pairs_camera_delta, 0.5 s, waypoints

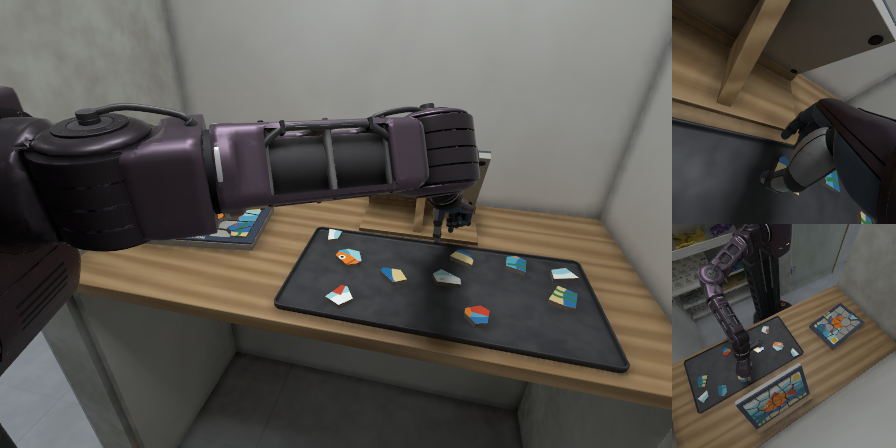R 234 20 825, 1 86 51, 67 -39 63, 29, tips 13 11 105, 13 68 106, 5 36 62, -8 33 56, -17 33 50. Base. Camera 1307, 0 -87 -50

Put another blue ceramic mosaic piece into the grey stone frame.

position x=+41 y=+31 z=-8 rotation rx=+0.2 ry=-1.2 rz=-0.8 grip=-1 thumb thumb_x=+0 thumb_y=-1 thumb_z=+0 index index_x=+0 index_y=-1 index_z=+0 middle middle_x=+0 middle_y=+0 middle_z=+0 ring ring_x=+0 ring_y=+0 ring_z=-1 little little_x=+0 little_y=+0 little_z=+0 | base forward=+0 left=+0 turn_left=+0.0
